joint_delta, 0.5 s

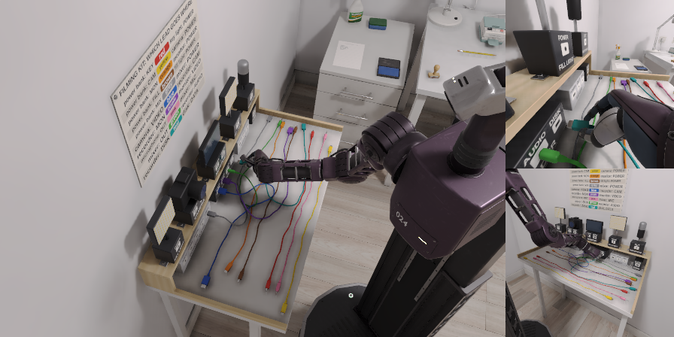R joints -17 22 38 72 -27 -59 142, 162 -626 829, 35 -54 -77, -84 -54 -1, 3, tips 13 28 104, 15 51 105, 6 36 57, -8 34 51, -16 31 48. Torso joints 824. Base. Camera 661 236 2048, -32 -53 -78, -85 52 0

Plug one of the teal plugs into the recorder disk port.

R511507510485527512496497t502516494i501483493m500500500r500500499l501500500 B500500500
